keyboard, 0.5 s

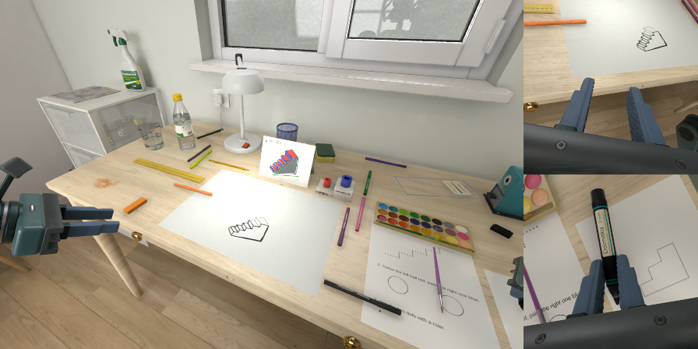R 464 397 201, 31 87 39, 77 0 -63, 15. L -294 318 304, 64 54 55, 66 -3 -75, 36. Base. Camera 443, 0 57 82, 100 0 0

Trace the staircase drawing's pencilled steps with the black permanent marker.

R> a32 r5 w10 q11 j2 x15 L> d40 f4 w4 k9 e3 l3
